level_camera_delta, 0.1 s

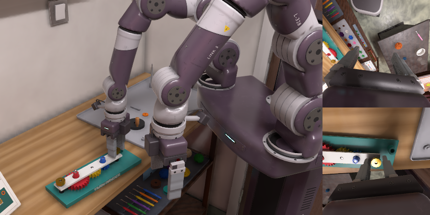R -116 679 931, 0 100 0, 47 -1 88, 37. L 33 510 600, 0 100 0, 36 0 -93, 94. Base. Camera 743, 2 48 87, 100 -5 0

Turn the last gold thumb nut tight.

R500500500500449500500 L500500500500500500500 B500500500
